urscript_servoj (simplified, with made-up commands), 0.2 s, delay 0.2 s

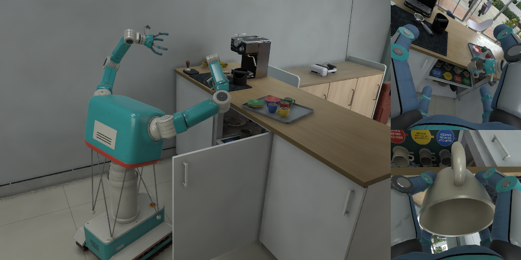R joints 111 52 -49 79 79 -99 17, 631 -181 956, 50 10 -86, 71 52 47, 71, tips 0 -41 123, 41 0 123, 0 43 123, -42 0 123. L joints 116 68 -28 108 -103 82 30, 491 163 1179, 84 -48 -24, 10 -31 95, 120, tips 0 67 123, 66 0 123, 0 -66 123, -67 0 123. Torso joints 158. Base. Camera -988 -1386 1618, 68 59 -43, 66 -75 3
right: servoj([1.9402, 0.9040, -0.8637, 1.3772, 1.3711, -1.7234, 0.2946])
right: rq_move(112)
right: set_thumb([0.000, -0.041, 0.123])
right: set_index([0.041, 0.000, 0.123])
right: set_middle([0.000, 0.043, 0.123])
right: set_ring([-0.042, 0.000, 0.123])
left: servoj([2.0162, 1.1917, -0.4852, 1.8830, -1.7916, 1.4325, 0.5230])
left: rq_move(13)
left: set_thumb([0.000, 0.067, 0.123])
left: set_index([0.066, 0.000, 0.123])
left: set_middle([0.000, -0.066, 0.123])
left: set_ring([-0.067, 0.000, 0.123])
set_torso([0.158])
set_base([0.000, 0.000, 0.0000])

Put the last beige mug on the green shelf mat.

right: servoj([1.7331, 0.7511, -0.6737, 1.4029, 1.2049, -1.7344, 0.3301])
right: rq_move(142)
right: set_thumb([0.000, -0.029, 0.120])
right: set_index([0.020, 0.003, 0.118])
right: set_middle([0.001, 0.021, 0.119])
right: set_ring([-0.022, 0.003, 0.119])
left: servoj([2.0190, 1.1914, -0.4851, 1.8813, -1.7910, 1.4339, 0.5223])
left: set_index([0.067, 0.000, 0.123])
left: set_middle([0.000, -0.067, 0.123])
left: set_ring([-0.066, 0.000, 0.123])
